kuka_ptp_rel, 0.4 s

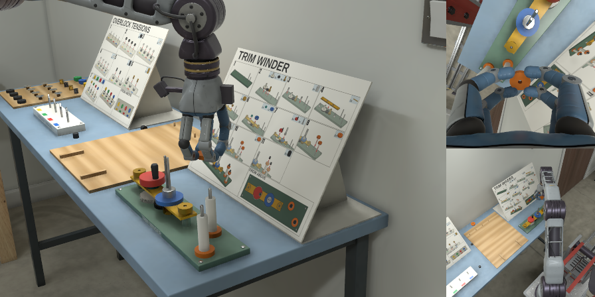R joints 134 41 64 1 75 -84, -161 -492 960, 1 -1 -100, 64 -77 1, 13, tips 18 -16 131, 18 13 131, -18 12 131, -18 -13 131. Torso joints 300. Base. Camera -1006 -37 1335, 81 -47 -35, -51 -86 -4

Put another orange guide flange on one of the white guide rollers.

PTP_REL {A1 2.95, A2 3.85, A3 -5.57, A4 0.01, A5 1.73, A6 -2.95}
GRIP(0.0)
SET_middle({middle_x 0.0, middle_y -1.0, middle_z -1.0})
